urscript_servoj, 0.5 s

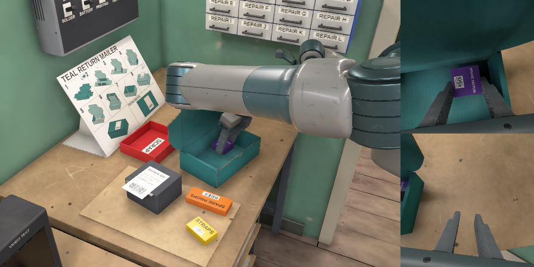R joints 28 33 -33 113 32 -93 31, 625 -239 103, 42 7 -91, 16 -99 0, 30. L joints 74 7 -109 81 59 -68 95, 641 -31 22, 27 4 -96, 15 -99 0, 54. Torso joints 840. Base. Camera -111 738 794, 63 -54 -56, -65 -76 2
servoj([0.4889, 0.5698, -0.5701, 1.9669, 0.5590, -1.6262, 0.5452]) # right
rq_move(196) # right
servoj([1.2909, 0.1152, -1.8954, 1.4129, 1.0268, -1.1917, 1.6545]) # left
rq_move(148) # left
set_torso([0.840])
set_base([0.000, 0.000, 0.0000])

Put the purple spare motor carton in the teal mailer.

servoj([1.2888, 0.1185, -1.8944, 1.4133, 1.0265, -1.1889, 1.6528]) # left
rq_move(118) # left
set_base([0.000, 0.000, 0.0005])
